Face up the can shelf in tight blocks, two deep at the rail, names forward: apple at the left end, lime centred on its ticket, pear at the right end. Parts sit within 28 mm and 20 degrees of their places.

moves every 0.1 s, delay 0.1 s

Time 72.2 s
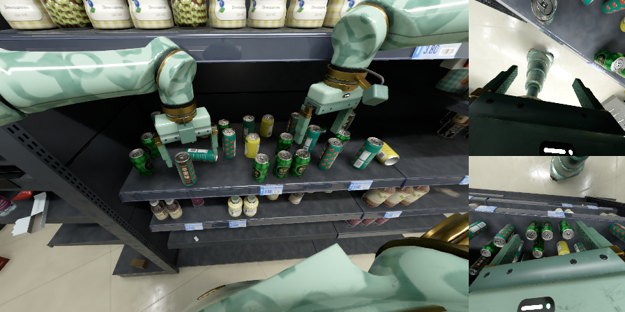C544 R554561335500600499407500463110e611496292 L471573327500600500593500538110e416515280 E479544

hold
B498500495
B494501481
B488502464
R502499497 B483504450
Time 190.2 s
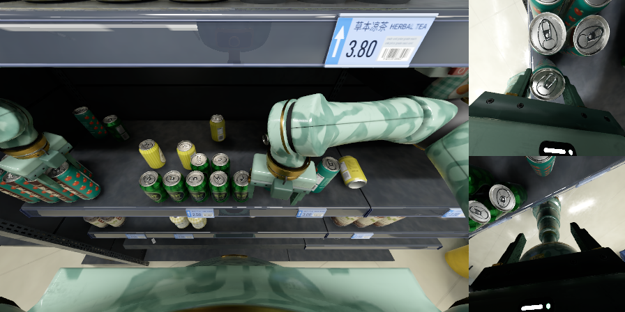C550 R523588293501600500599499484089e593542307 L373598312480598504516499599057e363538241 E500550

hold
hold
R501499516502502500500e501503499 L499503499
R501499534504504499500e502505499 L498508499
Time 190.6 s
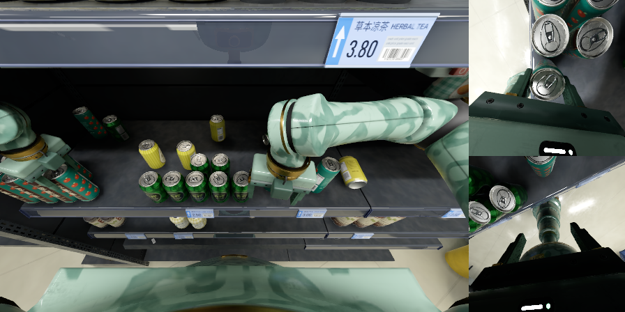C550 R522588294501600500599499484089e593543307 L373599312479598504516499599057e363539241 E500550

R501500549507506498500 L499508500
R501500558509509498500 L499505500
R502500562511511497500
R503499562513512496500e487501505 L500501499500500500514
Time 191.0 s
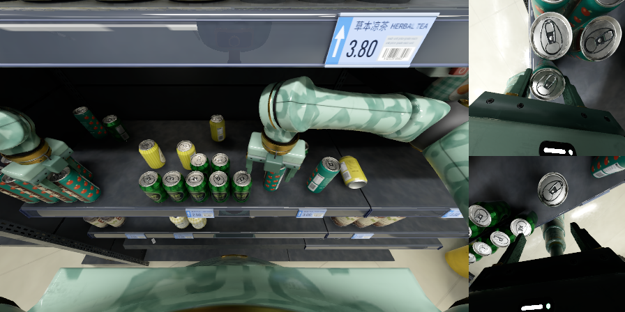C550 R522589316505599510596498472089e591543307 L372602312479598504516500599057e362539241 E500550

R503498561514513495500e484503506
R505498562514514494500e481501507
R507498562514515493500e479501507
R509498561515516492500e476501507
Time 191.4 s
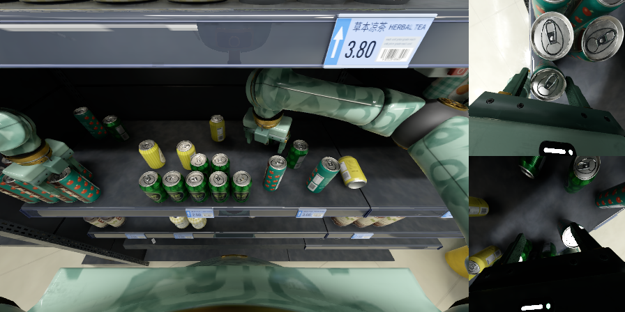C550 R524588347519594529587497450089e583544310 L372602312479598504516500599071e363539241 E500550

R514498558515516491500e476502506
R520497556514516490500 L501497500
R529497550513515489500 L501484501
R538497542512514489500 L503470504
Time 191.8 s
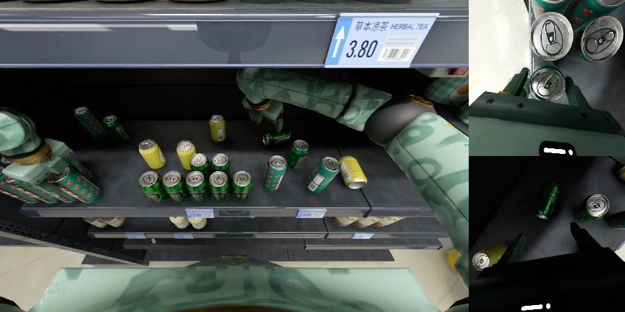C550 R531588369538584538574497433089e572544312 L372601312479598504516500599071e363539241 E500550

R548497531512515489500 L507467511
R556496522511515488500 L511472520
R561496514509514488500 L513483535500504501500
R562497508508513488500 L513493548501510503503
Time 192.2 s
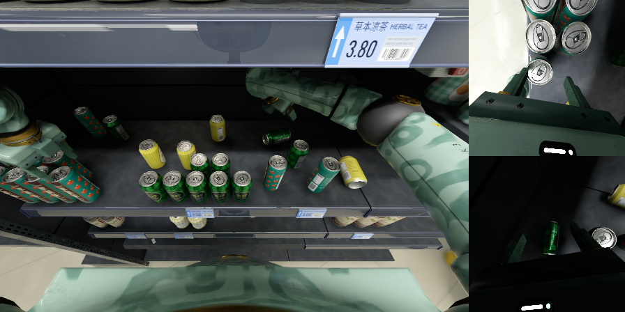C550 R553586382560569540557498418089e575545312 L375588319479598504517499599071e365546251 E500550

R563498504507512488500 L512498557501517505503e524530552
R562497500505511489500 L510499561502522506509e530529551
R557497498504510491500 L509499561504525507500e533526546
R549498498503507493500 L508499561505526507507
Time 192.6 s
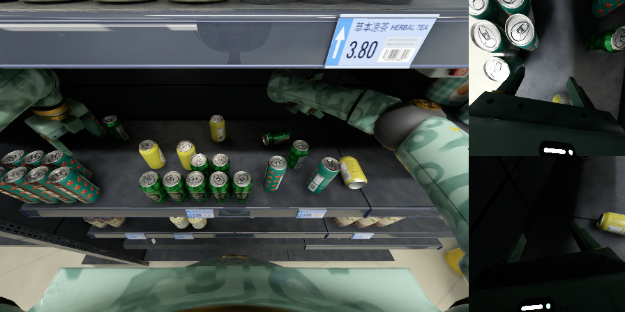C550 R580585384577554533541498409089e584546309 L379588344475596512543500590083e377558273 E500550

R534502498502504496500 L508500562505526506500
R519505499501502498500 L507500563505525506500
R507503500 L507500563505521505500
L506499561505516504500
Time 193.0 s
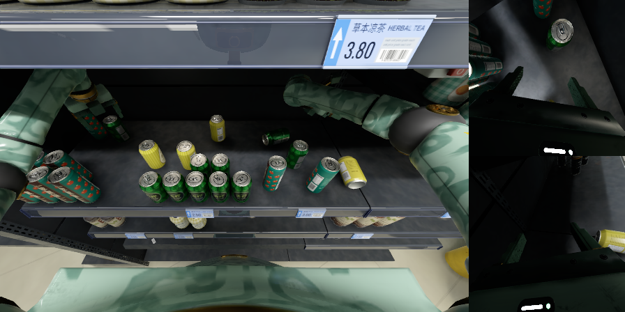C550 R593587384582549530536498407089e588547308 L382587372475593526573500568090e393559291 E500550

R500499499 L505499550504510503500
L504499535
L502499518
hold
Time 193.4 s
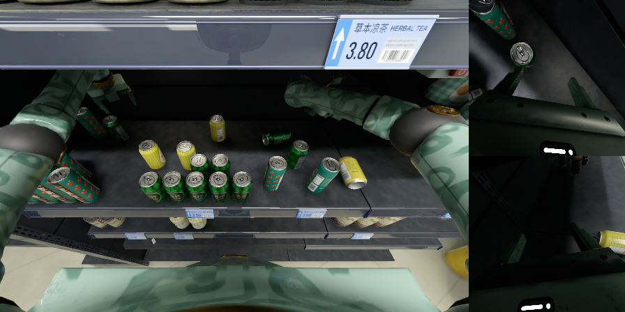C550 R593587384582549530536498407089e588547308 L385587390477592532581500559090e406550302 E500550

hold
hold
hold
L500500500
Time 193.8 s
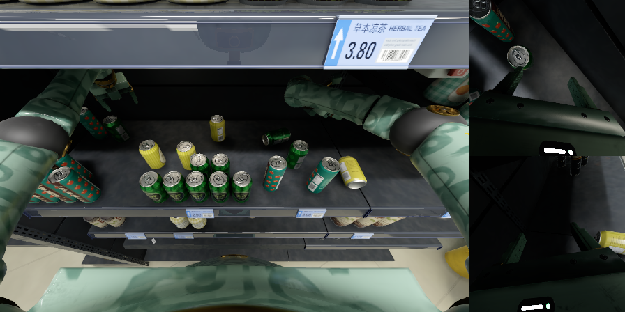C550 R593586384582549530536498407089e588547308 L384587391476591533581500559090e406550302 E500550

R501500500
R501500500
hold
hold
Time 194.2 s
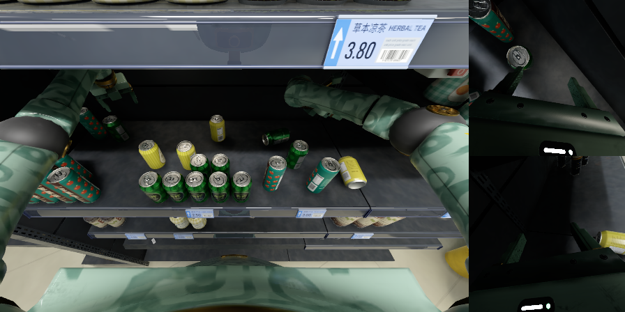C550 R593587384582549530536498407089e588547308 L384587391476591533581500559090e406550302 E500550

hold
hold
B500502500
B500509500
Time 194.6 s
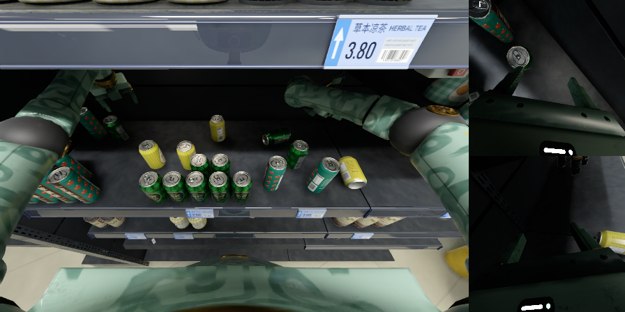C550 R593587384582549530536498407089e588547308 L384587391476591533581500559090e405550302 E500550

B500519500
B500528500
B500536500
B500542500
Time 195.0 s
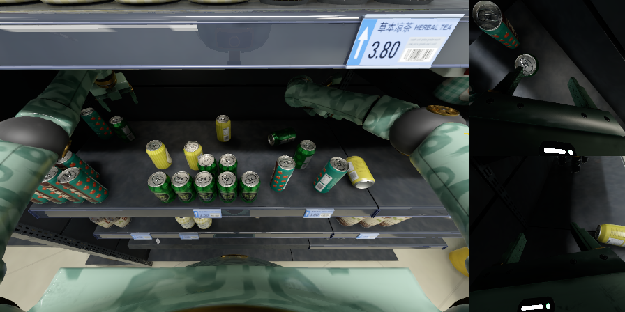C550 R593587384582549530536498407089e590547308 L384587391476591533581500559090e408550302 E500550

B500546500
B500547500
B500546500
B500543500
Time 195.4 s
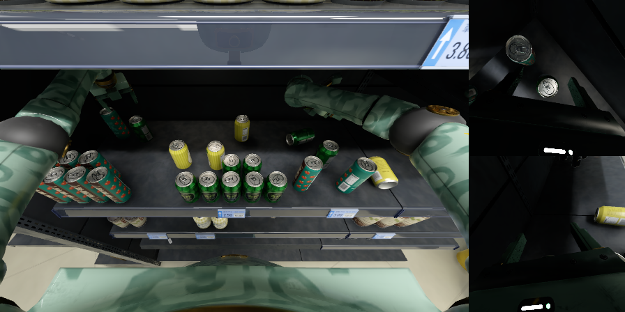C550 R593587384582549530536498407089e591547308 L384588391476591533581500559090e408550302 E500550

B500538500
B500530500
B500521500
B500512500
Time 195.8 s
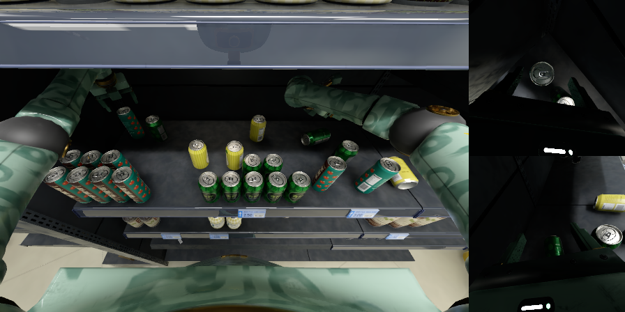C550 R593586384582549530536498407089e589547308 L384588391476591533581500559090e407550302 E500550

hold
hold
hold
hold
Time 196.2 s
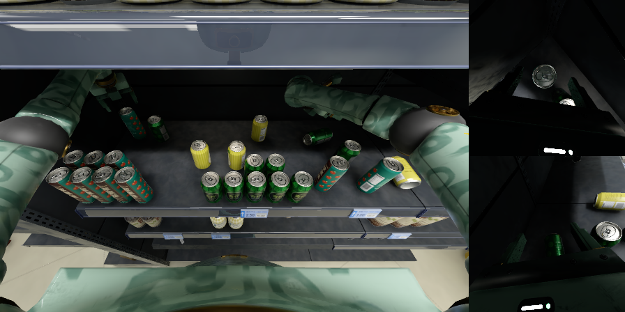C550 R593587384582549530536498407089e587547308 L384587391476591533581500559090e405550302 E500550

hold
L497516499500495500494
L497531498500491500500
L499531499500494500500
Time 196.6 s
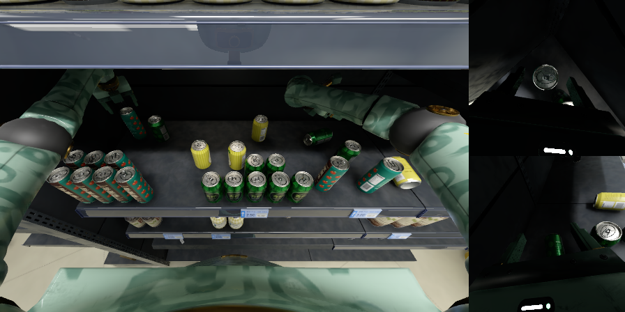C550 R593587384582549530536498407089e588547308 L383596391473591531576500565084e407552302 E500550

L499523500
L499515499
L500508499500500500460
L500504499500500500460
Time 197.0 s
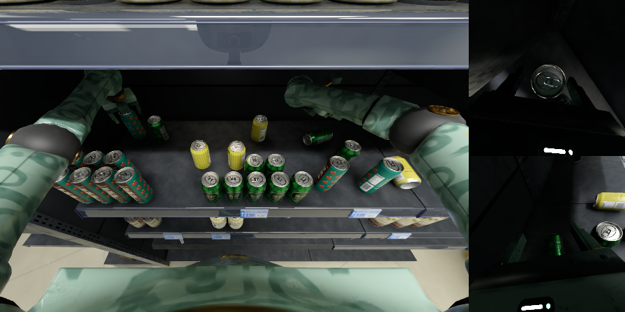C550 R593587384582549530536498407089e588547308 L383602391473591531575500566057e409554302 E500550

L500501499500500500460
L500501499500500500490
R500502500500500500503 L500500499500500500490
R499515499500499500503 L502492496500501499490
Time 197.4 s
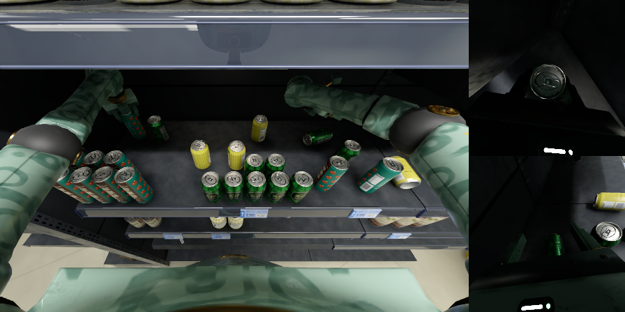C550 R593588384582549531536499407092e588547308 L383602391473591531576500565057e408555302 E500550

R499529498 L505484492500504499500
R499536498500499500500 L512484484501510500500
R499537498 L519489474501516500500
R499531498501499500500 L523494466500523500500
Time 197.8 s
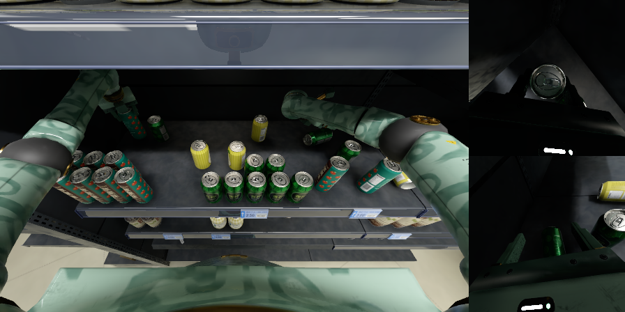C550 R593602384581549531537498407092e585554307 L389597384478591535584500554057e399562294 E500550

R499522498 L525496463500530500500e466518465
R500511499 L526497464500534500500e469511466
R500503499 L526498465500535500500e475507470
L525498467500535500500
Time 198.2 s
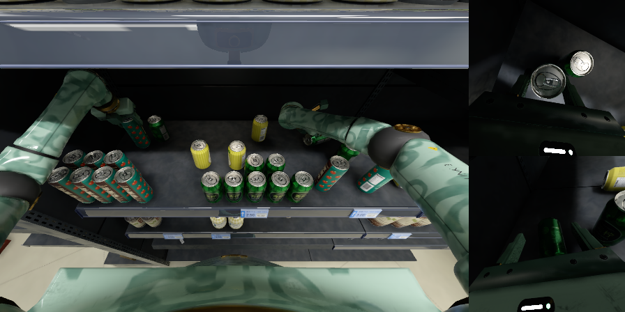C550 R593608384581549532537499407092e583557307 L400597369497591541600500509057e386569279 E500550

L524498469500536500500
L523497470500536500500
L522497470500536500500
L522498470500536500500
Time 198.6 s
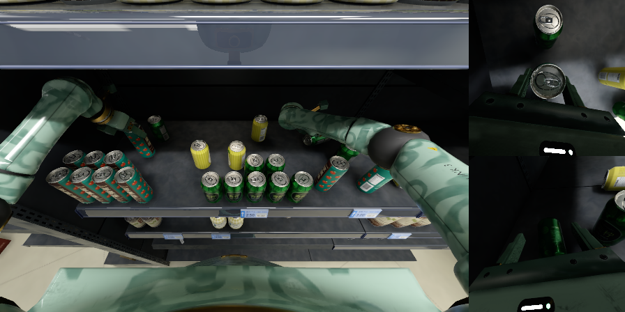C550 R593608384581549532537499407092e583557307 L410597356518591537590500456057e380569270 E500550

L522498470500536500500
L522497469500536500500
L523498469500536500500e498502495
L523498469501536500500e500503497
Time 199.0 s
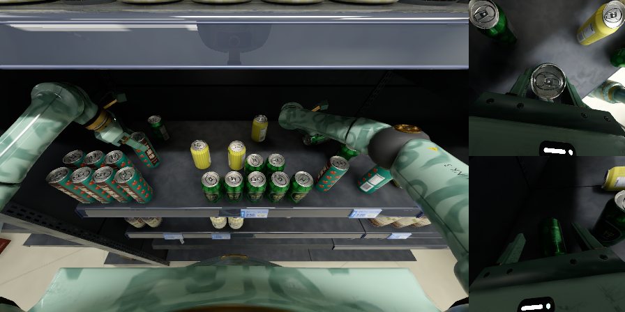C550 R593608384581549532537499407092e583557307 L420597343534591522554500416057e378569267 E500550

L523498468501536500500e500501499
L522497467500534500500e500499500
L521497468500531500500
L519498468500528500500
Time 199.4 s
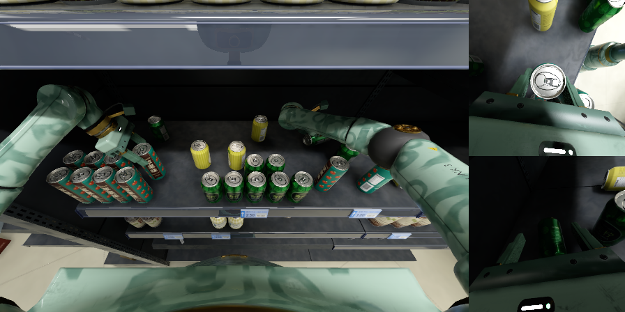C550 R593608384581549532537499407092e583557307 L430597330540591503506500400057e378570266 E500550

L517498468500525500500
L514498468500521500500
L510498470500517499500
L506501476500512499500
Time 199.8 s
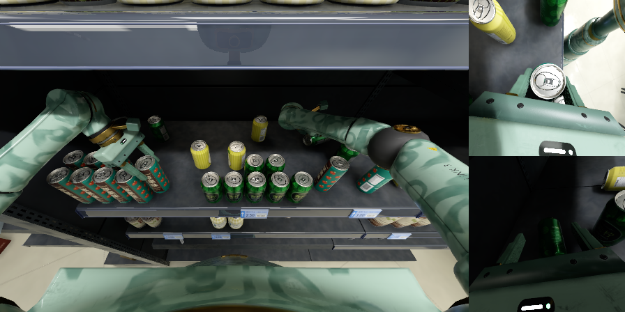C550 R592608384581549532537499407092e583557307 L437598315539591489472500404057e376569264 E500550

L503504484500508500500
L502502492
hold
hold
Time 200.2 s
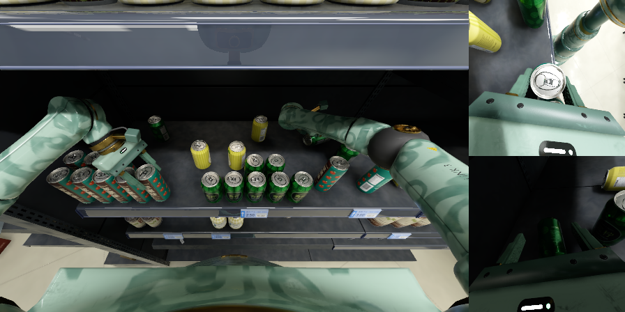C550 R592608384581549532538499407092e583557307 L438599312538591487468500405057e376569263 E500550

hold
L500499499
hold
hold
R500499499
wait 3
R500505499500501500500
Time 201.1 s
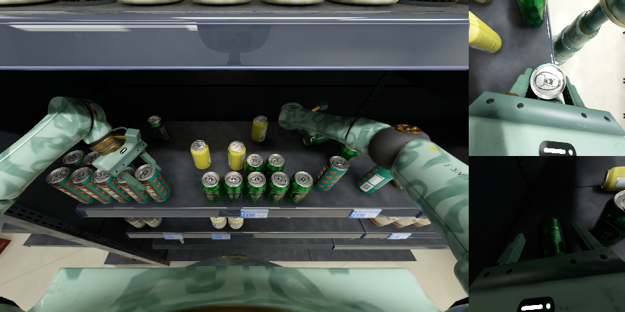C550 R592608384581549532537499407092e583557307 L438599312538591487468500405057e376569263 E500550

R501512499500503500500
R501521499 L499504500e502506498
R499527500 L498509500
R499525500 L498508499
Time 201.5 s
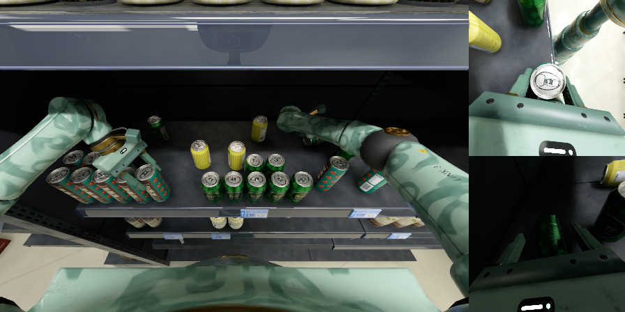C550 R593615383582549530535499406092e578562307 L437601312538591487468500405057e377571262 E500550

R500518499 L498504499
R500513499 L499501499
R500508500500500500460 L500502499500500500514
R500504500500500500460
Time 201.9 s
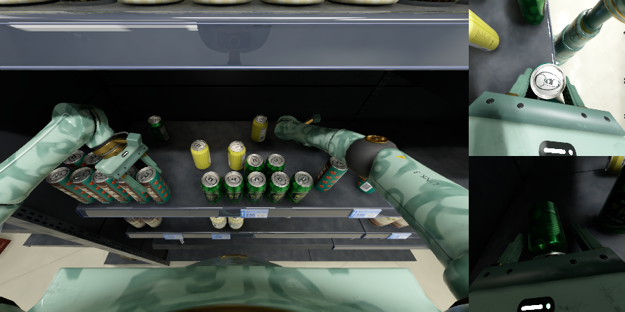C550 R592623384582549530535499406092e573565307 L437602313539591487468501405062e377572261 E500550

R500501499500500500460
R500500499500500501490
R500498499500500501490 L500497499
R497487498499500501490 L500484499
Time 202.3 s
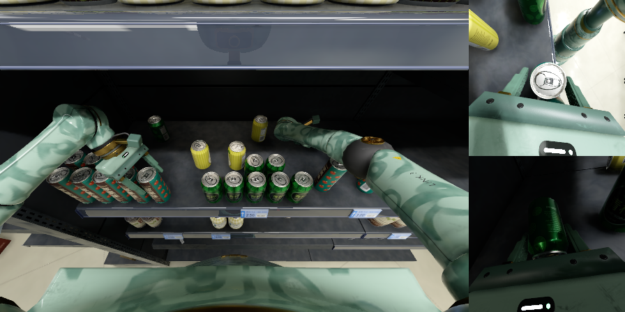C550 R592623383582549530535499406065e574565307 L437603312539591487468500405071e377572261 E500550

R493475497499499503500 L500472500
R483471493498498508500e525480501 L501469504
R473472488495497513500e525479499 L502472510501501501500
R465477485491495520500e523482498 L504481522501502504500
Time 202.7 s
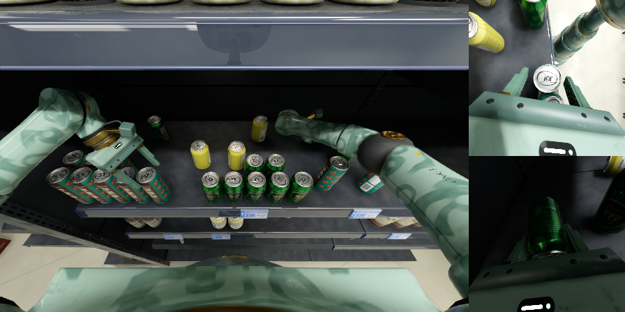C550 R585613380574561530538499408065e584558307 L437590315538592488467501405071e375565267 E500550

R461482484489493526500e523483496 L507491535502503506503
R461485484487493529500 L509497547504505509500
R463486484485493530500 L510500554505507511513
R465488485484492530500 L511501557507507513500
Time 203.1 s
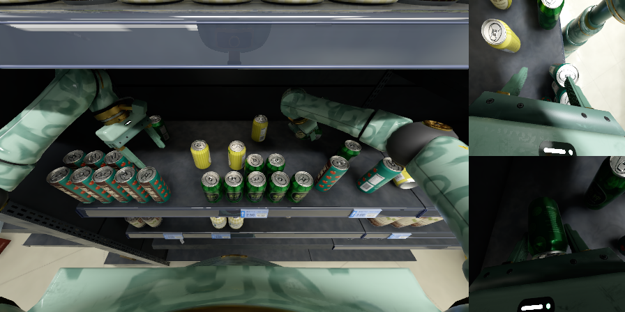C550 R570608373544587522546498411065e592552305 L440588331527596488462500408087e387561285 E500550

R465489485484492529500 L510501557508507514500e541486539
R464492484483492529500 L508500557508507513500e543486534
R462494483481492529500 L505500556507507511500e544487529
R461496483481492528500 L497501550507506509500e538490522
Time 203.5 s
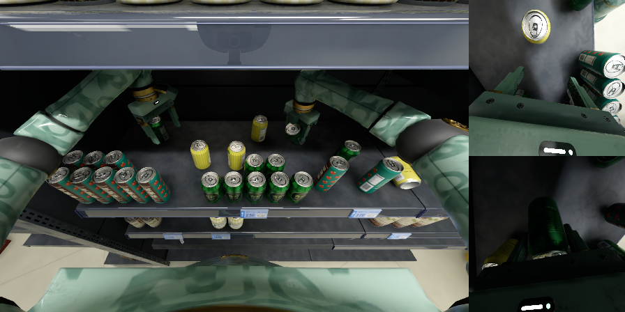C550 R555605366500600498557498418065e591552306 L443588357507600495451499413088e406555301 E500550

R460497483482492526500 L485501544507506508503
R463501484485494521500 L470501537507508508500
R468506487488496515500 L458500532507510508503
R479512491493497508500 L451501529508510508500
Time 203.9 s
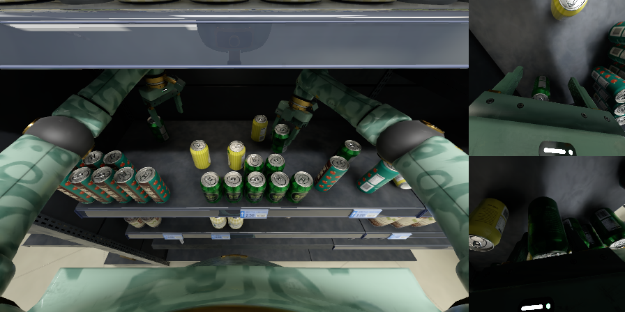C550 R539606359468590471565499424065e582556308 L434588375495600503442499419092e416551306 E500550

R489515495497499503500 L451503527508510508500
R496511497499500501500 L460508521506508506500
L472514515504505504500
L483520509503503503500
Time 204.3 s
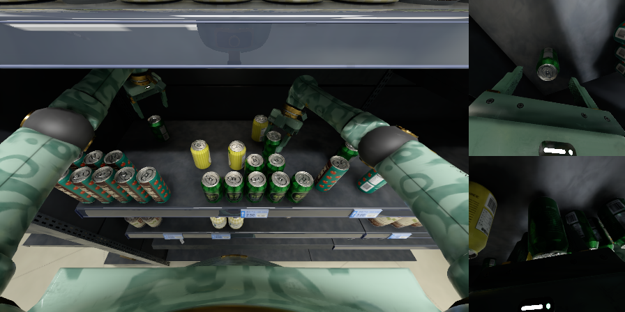C550 R534612357464587466567498426065e579558308 L415590385487598512432500427092e417548307 E500550

L491522504
L496515501
hold
L500501499
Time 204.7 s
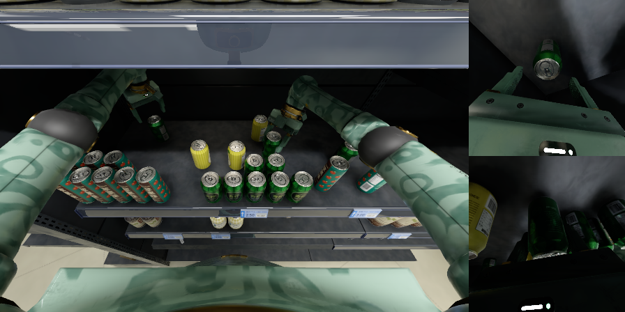C550 R535611357464587466567498426065e579558308 L412597387485598514431500428092e418549307 E500550

hold
hold
hold
R500504499
R500509499
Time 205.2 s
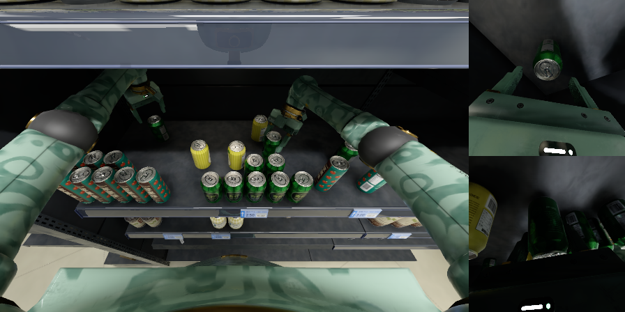C550 R535612357464587466567499426065e579559308 L412597387485598514431500428092e418550307 E500550

R500508499
R500504499
R500502499
R500503499500500500514
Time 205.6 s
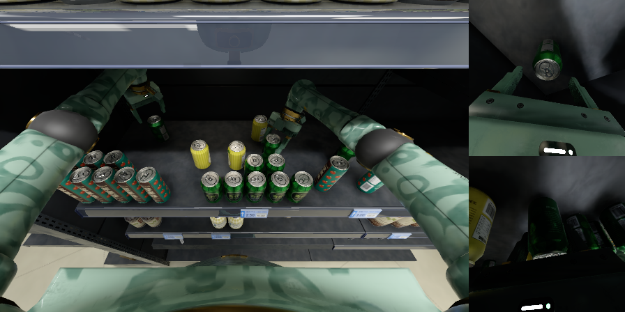C550 R535615358464587466567499426065e578560308 L412597387485598515431500428092e418550307 E500550

hold
hold
hold
R500497499
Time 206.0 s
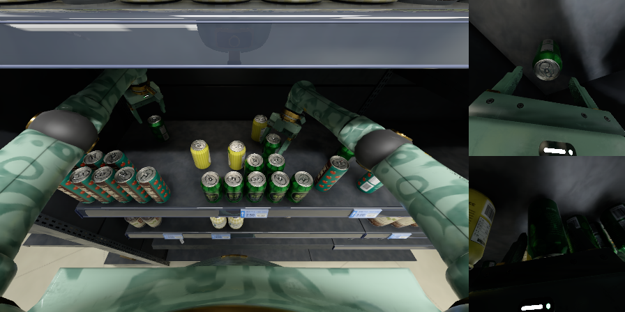C550 R535615357464587466567499426079e578560308 L412597387485598514431500428092e418550307 E500550

R500484499
R500471500
R501466500502502498500
R500467500504505495503
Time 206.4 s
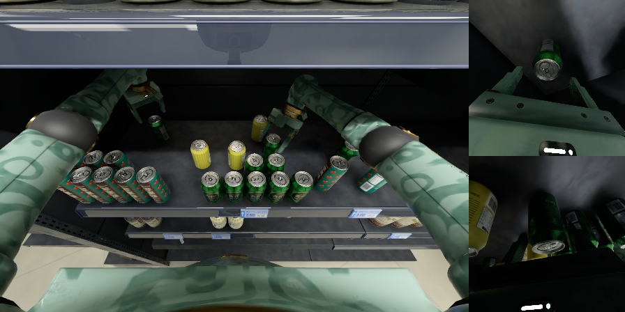C550 R535607358464587467566499425079e582556308 L412597387485598514431500428092e418550307 E500550

R501476500507508490500
R502488501510512485510
R502496502512516480500
R503499502512517478500
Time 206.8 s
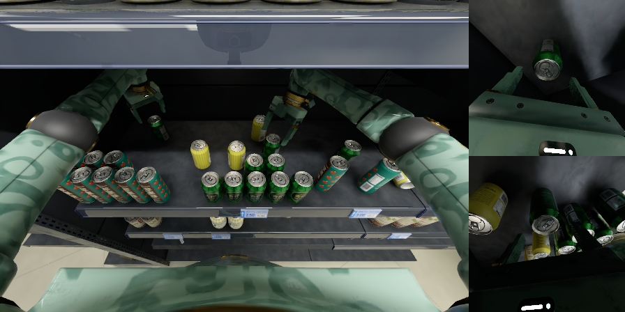C550 R535599359482597487551498414092e588551307 L412597387485598514431500428092e417550307 E500550

R503500501509514482500
R502500500506510487500
R501500500503505493500
hold
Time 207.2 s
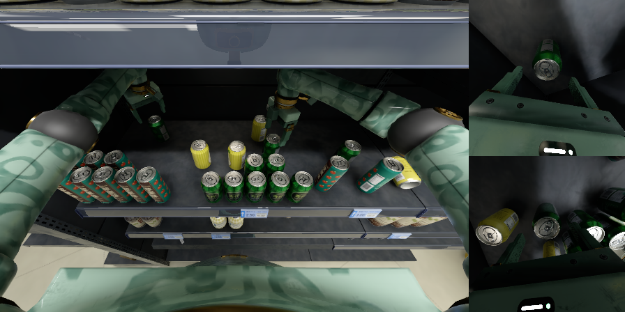C550 R536599359501600499536499407092e587547308 L412597387485598514431500428092e418550307 E500550

hold
R499514498500500500500
R498528498
R499529498
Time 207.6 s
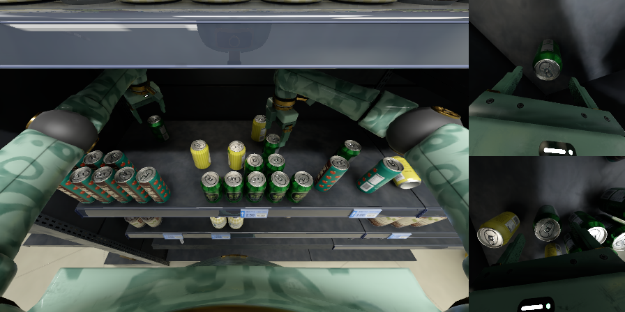C550 R536603359501600499536499407092e587551308 L412597387485598515431500428092e417550307 E500550

R500522499
R500514499
R500508499500500500460
R500503499500500500460
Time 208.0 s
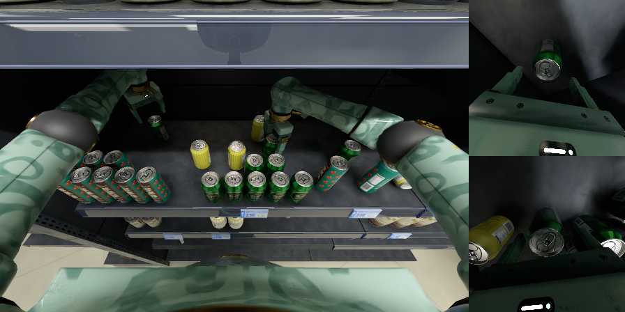C550 R536612358501600499536499407092e586555307 L412597387485598514431500428092e418550307 E500550

R500500499500500500460
R500500499500500500490
R500497499500500500490
R501485499500499500490
